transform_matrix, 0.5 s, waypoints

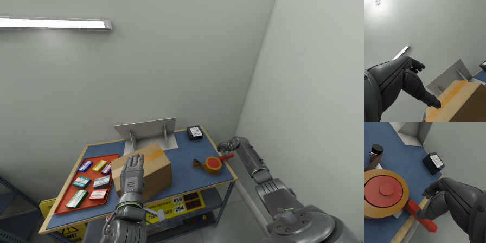R 529 -552 948, 0 -8 -100, 100 1 0, 38, tips 13 14 105, 18 64 106, 4 65 106, -11 65 102, -23 67 92. L 439 -42 1208, 73 -22 -65, -62 19 -76, 81, tips 13 10 103, 18 -88 105, 3 -90 105, -11 -90 102, -24 -88 86. Base. Head -27 33. Camera 132 -43 1593, 74 -39 -55, -46 -89 0
right matrix: -0.006 1.000 0.000 0.529 0.997 0.006 -0.081 -0.552 -0.081 0.000 -0.997 0.948; gripper: 0.038; thumb: 0.013 0.014 0.105; index: 0.018 0.064 0.106; middle: 0.004 0.065 0.106; ring: -0.011 0.065 0.102; little: -0.023 0.067 0.092
left matrix: -0.291 -0.617 0.731 0.439 -0.957 0.189 -0.221 -0.042 -0.002 -0.764 -0.646 1.208; gripper: 0.081; thumb: 0.013 0.010 0.103; index: 0.018 -0.088 0.105; middle: 0.003 -0.090 0.105; ring: -0.011 -0.090 0.102; little: -0.024 -0.088 0.086
base: 0.000 0.000 0.000
head: -0.479 0.580

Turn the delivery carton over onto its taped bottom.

right matrix: -0.220 0.921 0.321 0.491 0.923 0.090 0.374 -0.450 0.315 0.378 -0.870 0.977
left matrix: -0.375 -0.633 0.677 0.443 -0.916 0.141 -0.376 0.027 0.143 -0.761 -0.633 1.158; thumb: 0.012 0.010 0.103; index: 0.018 -0.090 0.104; middle: 0.003 -0.089 0.106; little: -0.023 -0.088 0.086
